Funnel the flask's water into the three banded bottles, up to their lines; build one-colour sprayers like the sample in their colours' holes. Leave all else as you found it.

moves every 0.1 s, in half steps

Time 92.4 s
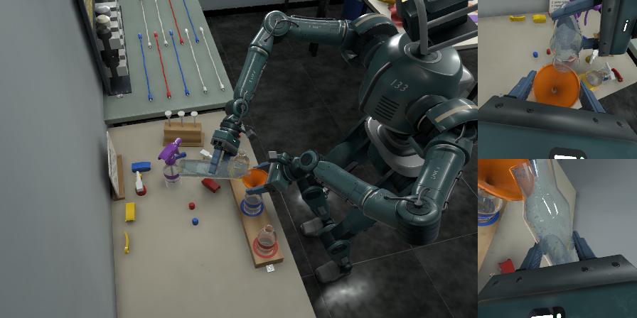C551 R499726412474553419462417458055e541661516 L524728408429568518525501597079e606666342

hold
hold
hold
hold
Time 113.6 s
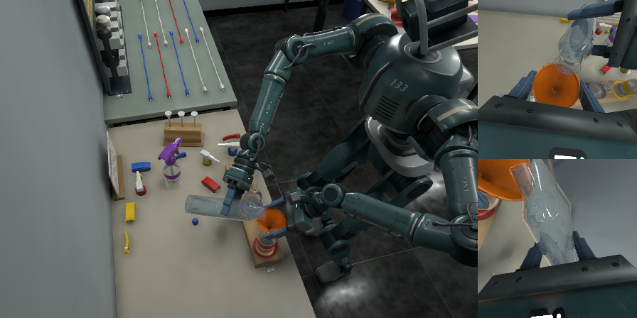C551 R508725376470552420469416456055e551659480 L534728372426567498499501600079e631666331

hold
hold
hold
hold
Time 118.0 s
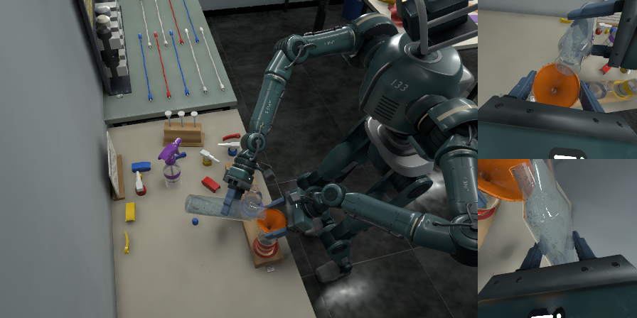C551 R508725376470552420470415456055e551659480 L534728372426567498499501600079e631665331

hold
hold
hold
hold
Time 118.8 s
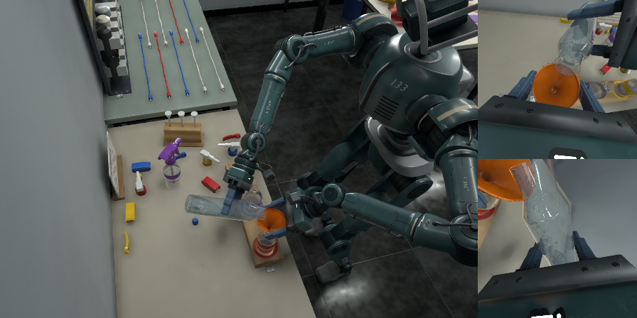C551 R508725376470552420470415456055e551659480 L534728372426567498499501600079e631665331

hold
hold
hold
hold
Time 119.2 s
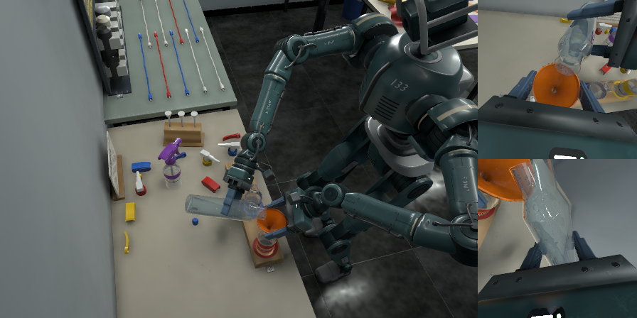C551 R508725376470552420470415456055e551659480 L534728372426567498499501600079e631665331

hold
hold
hold
hold
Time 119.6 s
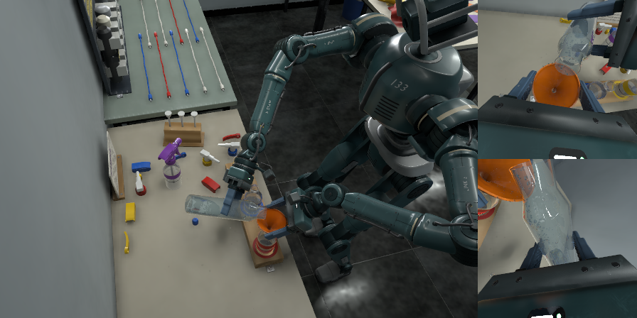C551 R508725376470552420470415456055e551659480 L534728372426567498499501600079e631665331

hold
hold
hold
hold
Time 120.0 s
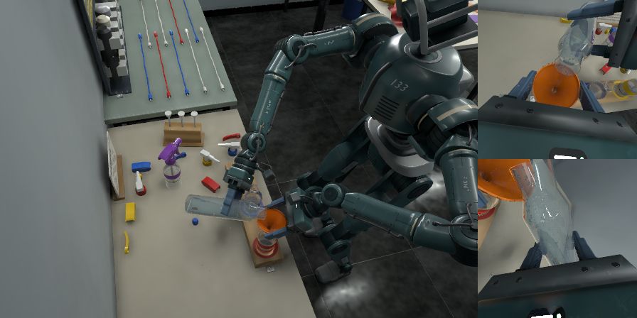C551 R508725376470552420470415456055e551659480 L534728372426567498499501600079e631665331

hold
hold
hold
hold
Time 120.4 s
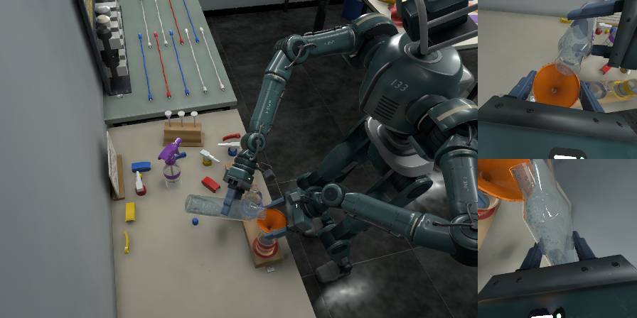C551 R508725376470552420470415456055e551659480 L534728372426567498499501600079e631665331

hold
hold
hold
hold
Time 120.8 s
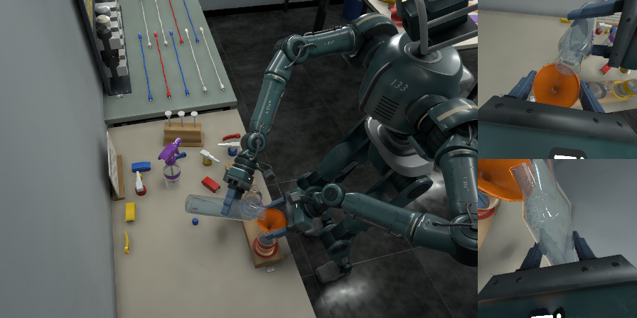C551 R508725376470552420470415456055e551659480 L534728372426567498499501600079e631665331

hold
hold
hold
hold
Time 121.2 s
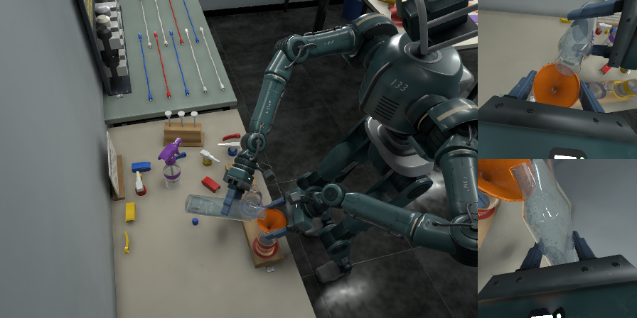C551 R508725376470552420470415456055e551659480 L534728372426567498499501600079e631665331

hold
hold
hold
hold
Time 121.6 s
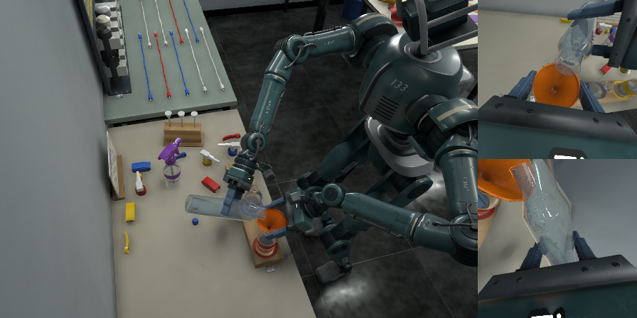C551 R508725376470552420470415456055e551659480 L534728372426567498499501600079e631665331

hold
hold
hold
hold
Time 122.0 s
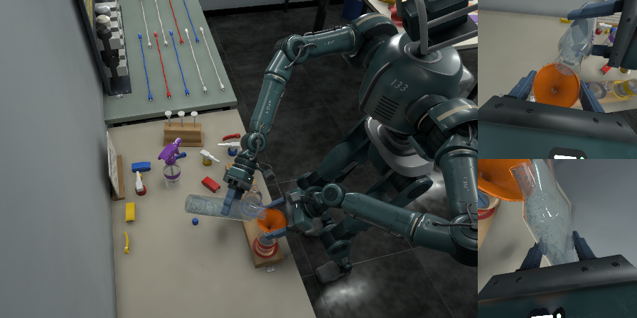C551 R508725376470552420470415456055e551659480 L534728372426567498499501600079e631665331

hold
hold
hold
hold
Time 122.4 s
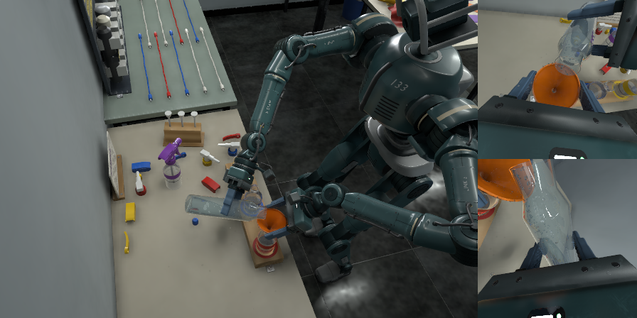C551 R508725376470552420470415456055e551659480 L534728372426567498499501600079e631665331

hold
hold
hold
hold
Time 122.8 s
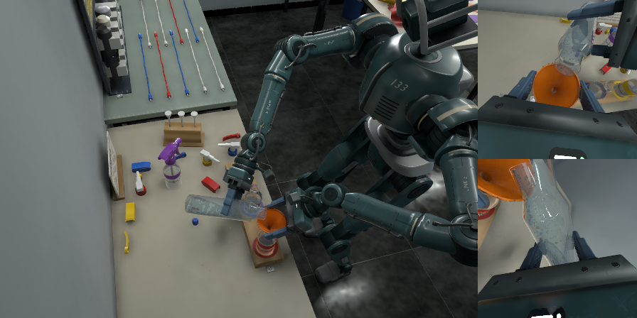C551 R508725376470552420470415456055e551659480 L534728372426567498499501600079e631665331

hold
hold
hold
hold
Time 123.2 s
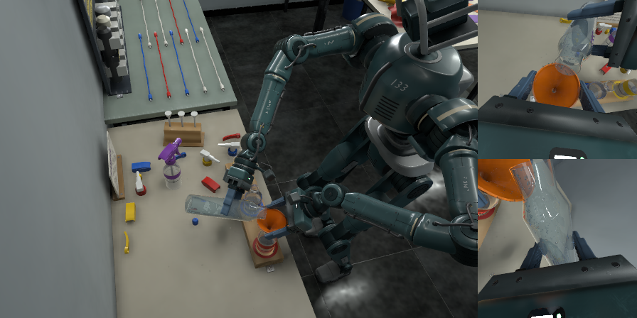C551 R508725376470552420470415456055e551659480 L534728372426567498499501600079e631665331

hold
hold
hold
hold
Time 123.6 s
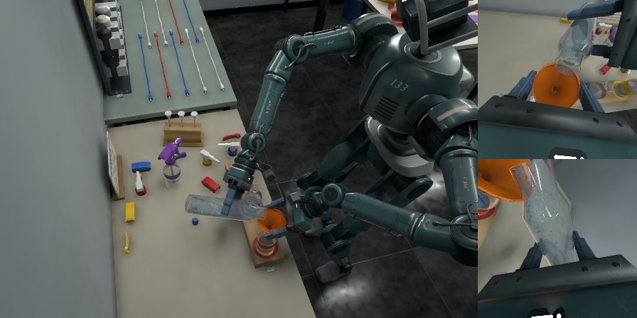C551 R508725376470552420470415456055e551659480 L534728372426567498499501600079e631665331

hold
hold
hold
hold
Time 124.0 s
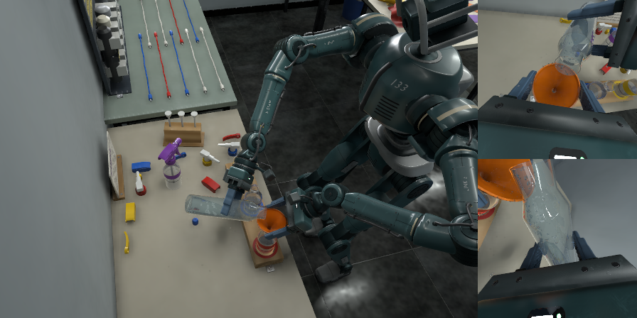C551 R508725376470552420470415456055e551659480 L534728372426567498499501600079e631665331

R500494500 L500492500
R500484500 L500484500
R500470500499500498500 L500470500
R501460502498500497500 L500458500
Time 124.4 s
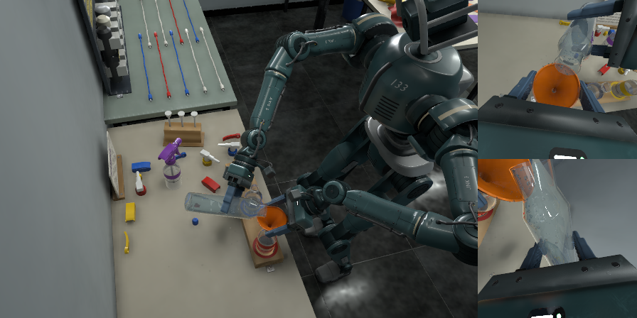C551 R508722376470552420470415456055e551656480 L534724372426567498499501600079e632664331

R499448503499500496500 L500448500
R497442507498502494500 L500444500
R489448527496504483500 L502436499
R478460553494508473500 L500434500
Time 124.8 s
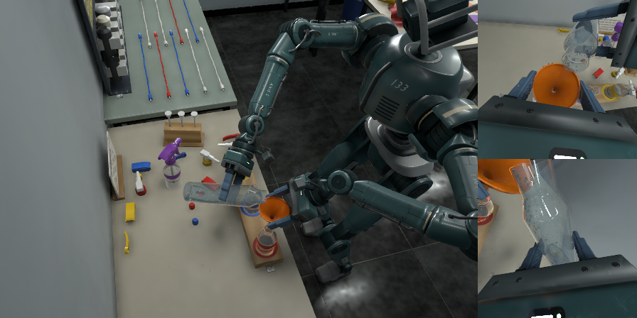C551 R506710380473554420460418458055e552647482 L534711372426567499499501600079e635660331

R466468575493512464500 L498456501
R463476585492514460500
R463478589491514458500 L499498498
R466478590488514457500
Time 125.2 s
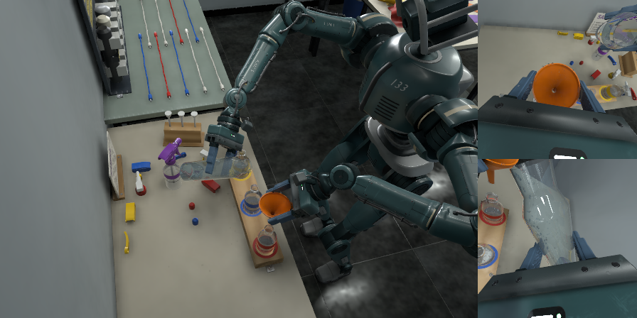C551 R500705395480556419437430467055e548642496 L534707372426567499499501600079e635658331

R470478592486514457500e482504584 L500500500
R476480593484514458500e482514592
R478478594482514459500e485522597
R480474593481512460500e490526593
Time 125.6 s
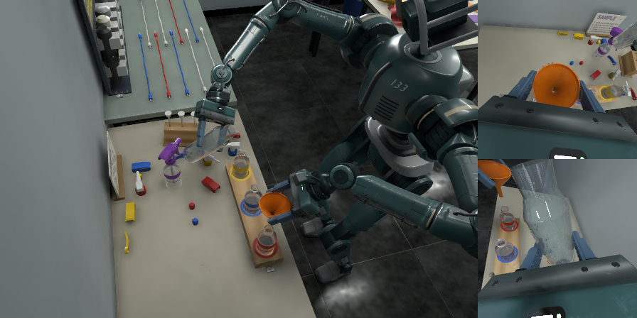C551 R493699418489550414413454484055e545643516 L534707372426567499499501600079e635658331

R481474594478512460500e497530593
R483474593474512462500e504528589
R486474594474512465500
R487474593472512466500
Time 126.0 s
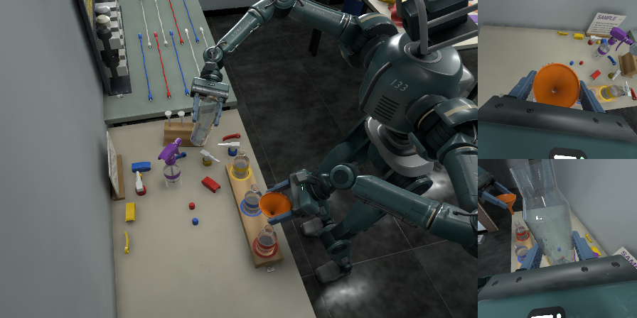C551 R490694435494538408403476497055e546649535 L534707372426567499499501600079e635658331

R488478587473512470500
R491482576475508473500
R493486555482506481500
R496492534489504488500
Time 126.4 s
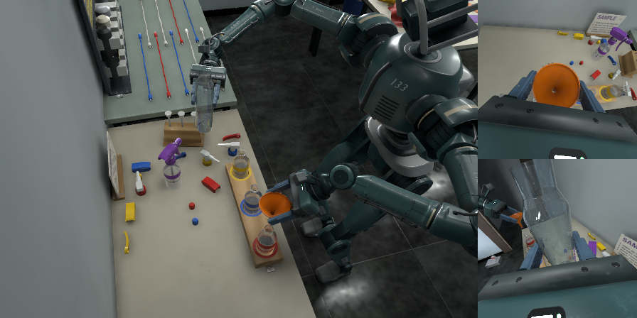C551 R487690452493522403400498507055e549654548 L534707372426567499499501600079e635658331

R500496514
hold
hold
hold
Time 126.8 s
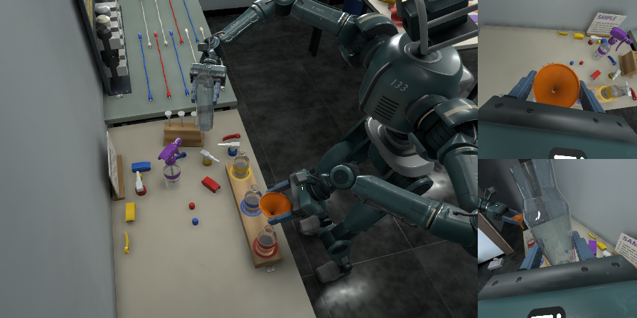C551 R487689453493521402400499507055e549655549 L534707372426567499499501600079e635658331

hold
B503499500
B510495500
B521489500
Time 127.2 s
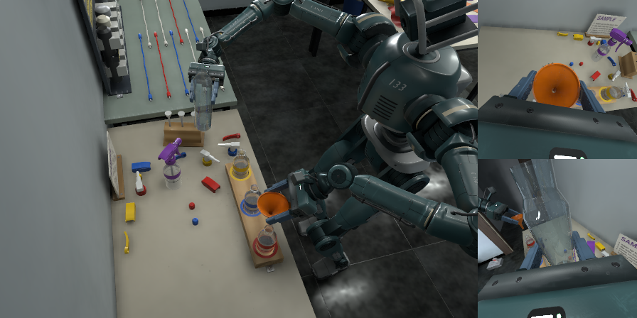C551 R485689454493521403400499507055e548655550 L532707372425567499499501600079e634658331

B532482500
B542477500
B549473500
B553471500
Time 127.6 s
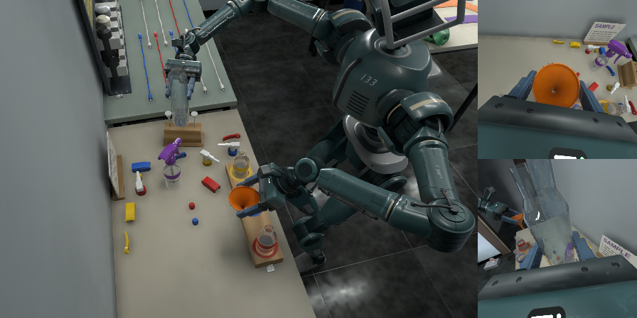C551 R467689458493521403400499507055e529655554 L514707376426567499499501600079e615658335

B556469500
B556469501
B552471501
R500500500 B546475500
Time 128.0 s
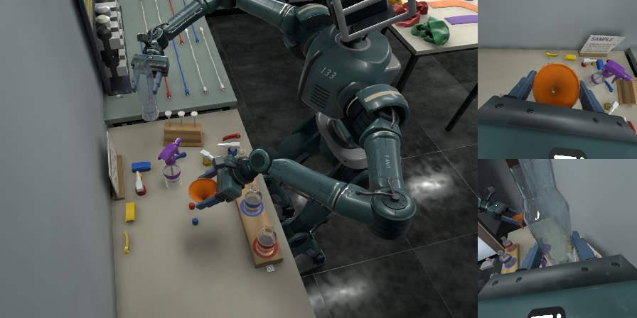C551 R438690464493521403400499507055e503655560 L484707383426567498499501600079e589658341

B539479500
B530484500
B519489500
hold
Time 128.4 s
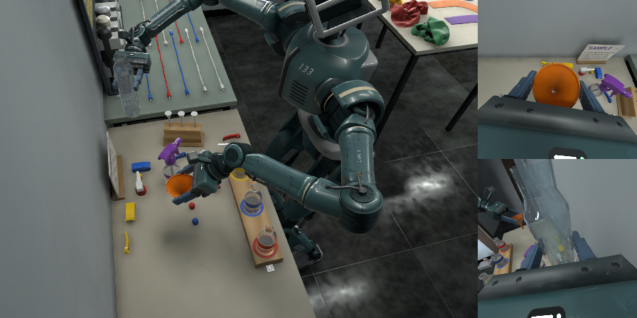C551 R424690467493521402400499507055e487655563 L471707386426567498499501600079e574658345

hold
hold
hold
hold
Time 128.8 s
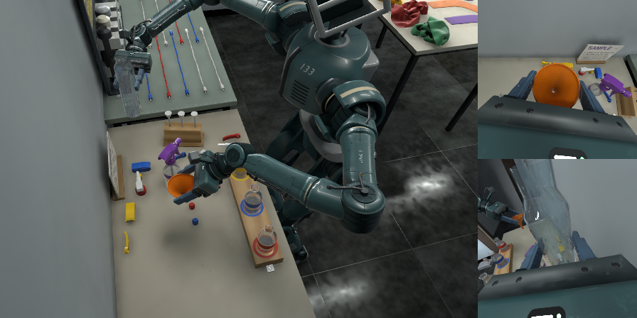C551 R426690467493521403400499507055e488655563 L472707386426567498499501600079e574658345

hold
hold
R500504500
R500512500
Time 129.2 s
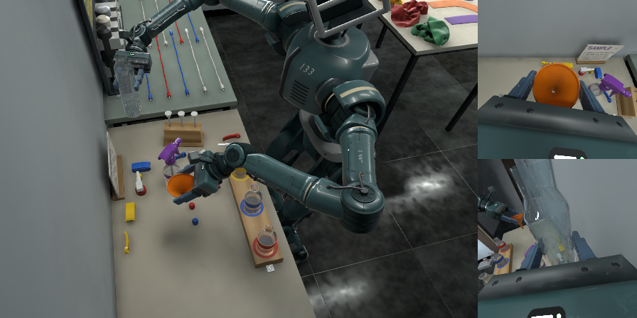C551 R425690467493521403400499507055e487655563 L472707386426567498499501600079e574658345

R498524501
R498536501
R499552503
R499562503
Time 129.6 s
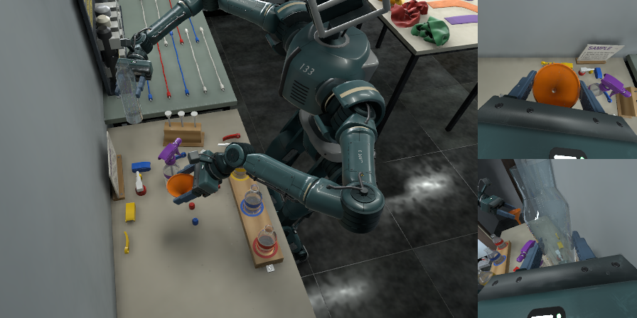C551 R425699468493521402400499507055e486659562 L472707386426567498499501600079e574658345

R497574502
R497584502
R498590504500502500500
R498586504
